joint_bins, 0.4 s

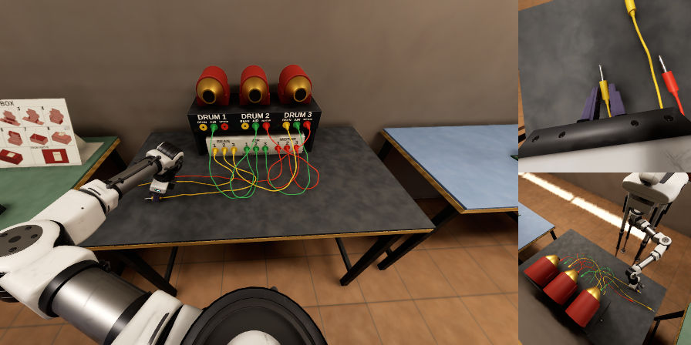R joints -72 96 103 92 -68 -89 -114, 722 357 817, -3 49 -87, 100 3 -1, 17. Torso joints 578. Base. Head -4 44. Camera 252 -5 1373, 72 -5 -69, -6 -100 0

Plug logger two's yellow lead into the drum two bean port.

127 131 124 132 126 126 131 0 128 128 128 128 128 128
